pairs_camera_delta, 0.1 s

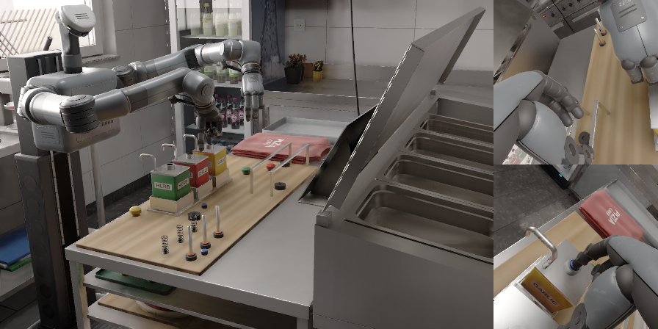R -127 -68 1786, 0 97 23, 28 -22 93, 61, tips 17 -5 124, 28 100 124, 6 44 75, -13 40 67. L 9 -164 1836, 1 95 31, -16 -31 94, 36, tips 17 -21 124, 26 -73 124, 6 -73 124, -13 -40 67. Base. Camera 649, -2 -95 -31

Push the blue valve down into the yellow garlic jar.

R: position x=+0 y=+13 z=+2 rotation rx=-1.4 ry=-0.2 rz=+0.6 grip=-4 thumb thumb_x=+0 thumb_y=+0 thumb_z=+0 index index_x=-1 index_y=-9 index_z=+2 middle middle_x=+0 middle_y=+0 middle_z=+0 ring ring_x=+0 ring_y=+0 ring_z=+0 | L: position x=+1 y=+1 z=+0 rotation rx=+0.0 ry=+0.0 rz=+0.1 grip=+1 thumb thumb_x=+0 thumb_y=+0 thumb_z=+0 index index_x=+0 index_y=+0 index_z=+0 middle middle_x=+0 middle_y=+0 middle_z=+0 ring ring_x=+0 ring_y=+0 ring_z=+0 | base forward=+0 left=+0 turn_left=+0.0
